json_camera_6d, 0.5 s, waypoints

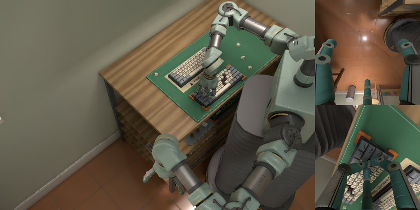R 250 -59 1606, 4 54 84, -67 -61 42, 8, tips 0 -7 146, 15 7 146, -12 5 146. L 36 264 1186, 4 54 84, 33 -80 50, 142, tips 0 82 147, 71 -41 147, -71 -41 147. Base. Camera 1386, -4 -54 -84
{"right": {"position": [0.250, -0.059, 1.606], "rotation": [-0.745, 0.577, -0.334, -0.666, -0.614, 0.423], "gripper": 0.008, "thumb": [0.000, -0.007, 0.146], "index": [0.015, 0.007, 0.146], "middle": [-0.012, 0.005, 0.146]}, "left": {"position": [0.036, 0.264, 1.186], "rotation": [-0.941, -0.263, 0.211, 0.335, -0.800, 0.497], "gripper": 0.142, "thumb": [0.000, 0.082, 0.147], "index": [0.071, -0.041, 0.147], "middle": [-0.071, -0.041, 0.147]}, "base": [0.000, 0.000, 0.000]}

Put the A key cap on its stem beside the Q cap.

{"right": {"position": [0.251, -0.060, 1.610], "rotation": [-0.740, 0.583, -0.337, -0.672, -0.610, 0.421], "gripper": 0.000, "thumb": [0.000, -0.004, 0.144], "index": [0.008, 0.005, 0.144], "middle": [-0.004, 0.003, 0.142]}, "left": {"position": [0.036, 0.264, 1.186], "rotation": [-0.941, -0.264, 0.210, 0.335, -0.800, 0.497], "gripper": 0.142, "thumb": [0.000, 0.082, 0.147], "index": [0.071, -0.041, 0.147], "middle": [-0.071, -0.041, 0.147]}, "base": [0.000, 0.000, 0.000]}
